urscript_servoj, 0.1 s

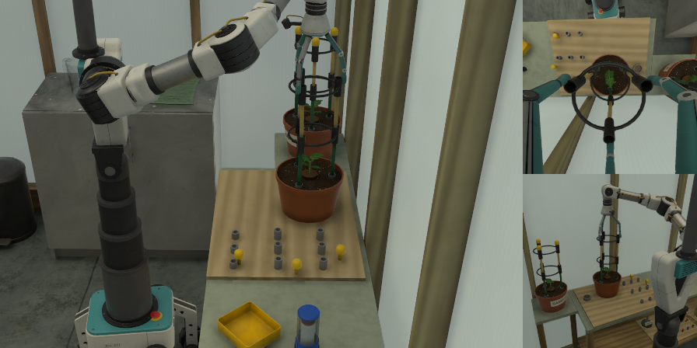R joints 116 18 -91 78 112 -102 10, 612 -34 1265, 0 -1 -100, 62 79 -1, 159, tips 0 -86 200, 70 42 200, -77 46 200. Torso joints 423. Base. Camera 254 -1845 2074, 10 85 -52, 99 -11 0
servoj([2.0264, 0.3141, -1.5886, 1.3662, 1.9593, -1.7778, 0.1829])
rq_move(23)
set_thumb([0.000, -0.086, 0.200])
set_index([0.070, 0.042, 0.200])
set_middle([-0.077, 0.046, 0.200])
set_torso([0.423])
set_base([0.000, 0.000, 0.0000])

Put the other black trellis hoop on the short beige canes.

servoj([2.0066, 0.3210, -1.5949, 1.3881, 1.9484, -1.7595, 0.1909])
rq_move(45)
set_thumb([0.000, -0.066, 0.203])
set_index([0.042, 0.026, 0.203])
set_middle([-0.047, 0.026, 0.206])
